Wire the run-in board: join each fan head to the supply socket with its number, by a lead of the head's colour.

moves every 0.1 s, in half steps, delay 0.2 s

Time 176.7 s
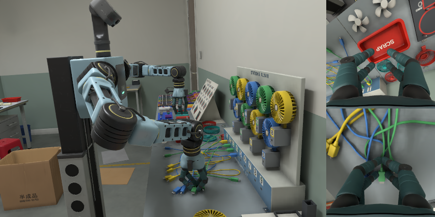C512 R523611458504599512595500469000t519498631i519507632m481516630r481490630e469535399 L522574598500600500548500588026t518521631i519479631m481479631r481521631e461516644

R490500472
R488500468t500533474i500454456m500457467r500541465
R490502474t500523483i500463470m500464477r500533476
Rt499501496i500487491m500484494r500512494
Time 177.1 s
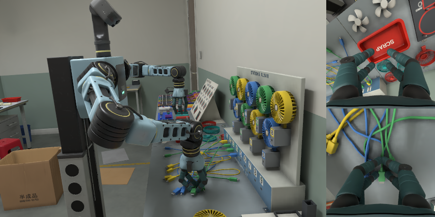C512 R523611455504599512595500469000t519499631i519507632m481516630r481490630e468533398 L522574598500600500548500588026t518521631i519479631m481479631r481521631e461516644

Rt499485500i500509499m500501501r500494501
R496502494t499483500i500513499m500503501r500492501
Rt500483501i500515501m500503501r500492501
Rt500492501i500509501r500493501
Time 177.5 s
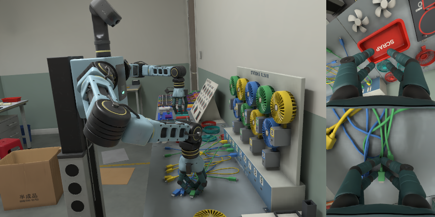C512 R522611453504599512595500469001t519491630i519508630m481517630r481487630e466532397 L522574598500600500548500588026t518521631i519479631m481479631r481521631e461516644

Rt500499500i500503500m500503501r500494501
Rt500502500r500495501
Rt500502500i500499500
hold
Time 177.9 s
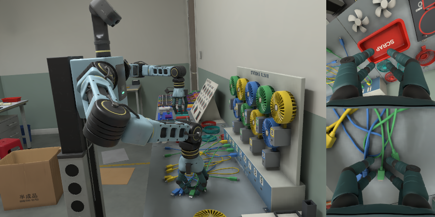C512 R522611453504599512595500469023t519480631i519519631m481518631r481481631e466532397 L522574598500600500548500588026t518521631i519479631m481479631r481521631e461516644

R498502502496500500500m500503501r500497501
R500504502492500502500
R500506504486500504500
R500506504480500506500t500504500i500496500m500497501r500502501
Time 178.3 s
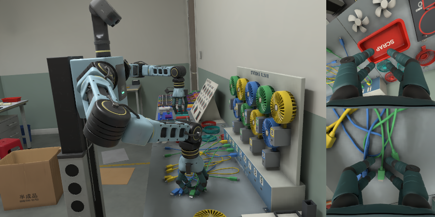C512 R522611453504599511595500469021t519481631i519518631m481518631r481480631e466532397 L522574598500600500548500588026t518521631i519479631m481479631r481521631e461516644

R500508502484500506500m500496500r500504500
Rt500505500i500496500m500495500r500505500
R500508500t500499500i500496500m500494500r500505500
Rt500499500i500496500m500494500r500505500
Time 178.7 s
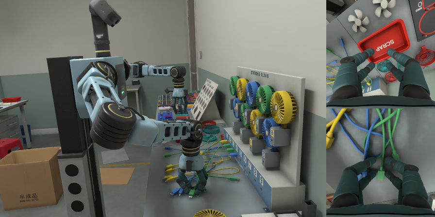C512 R521611453501600502595500470016t519483631i519515631m481516631r481482631e469534399 L522574598500600500548500588026t518521631i519479631m481479631r481521631e461516644

Ri500496500m500500499r500500499
R500508498i500496500m500500499r500500499
Rt500499500i500496500
Ri500495500
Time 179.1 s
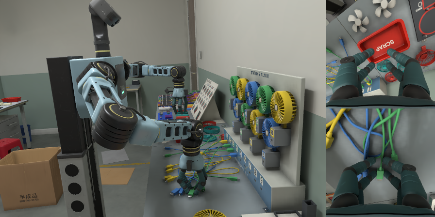C512 R521611453500600502595500470013t519483630i519511631m481514631r481483632e470535400 L522574598500600500548500588026t518521631i519479631m481479631r481521631e461516644

Rt500498501i500495500
Rt500498501i500495500
Rt500498501i500494500r500501500
Ri500494499r500501500
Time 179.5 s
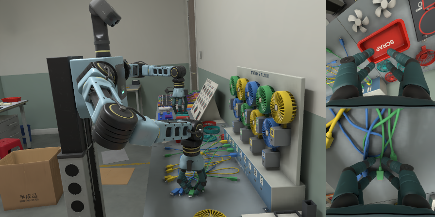C512 R522611453500600502595500470010t518482630i519508632m481515631r481483631e470535400 L522574598500600500548500588026t518521631i519479631m481479631r481521631e461516644

Rt500498501i500493499r500501500
Rt500502500i500493497m500494498r500506498
Rt500513496i500479487m500478490r500523490
Rt500524488i500466472m500463476r500538476
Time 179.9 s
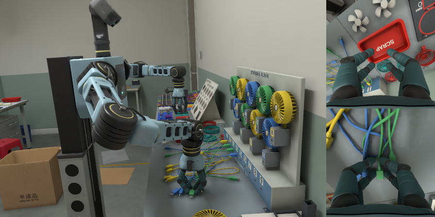C512 R522611453500600502595500469006t518481630i519504631m481515631r481483631e470535400 L522574598500600500548500588026t518521631i519479631m481479631r481521631e461516644

Rt500531481i500461459m500455462r500546462
Rr500546463
Ri500461460m500457463
Rt500530482
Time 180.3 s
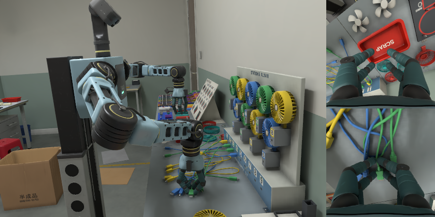C512 R521612453500600502595501470000t519484629i519500629m481511630r481485630e470535400 L522574598500600500548500588026t518521631i519479631m481479631r481521631e461516644

R502502498
R502498498
R502488500
R502474504i500462461
R502462508
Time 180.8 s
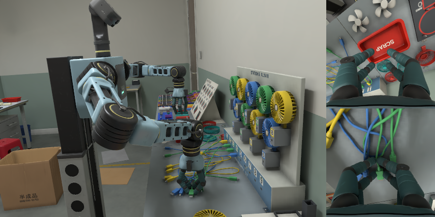C512 R521611453500600502595500470000t519484629i519499629m481511630r481485630e470535400 L522574598500600500548500588026t518521631i519479631m481479631r481521631e461516644

R500458510
R498464508
hold
R500488502
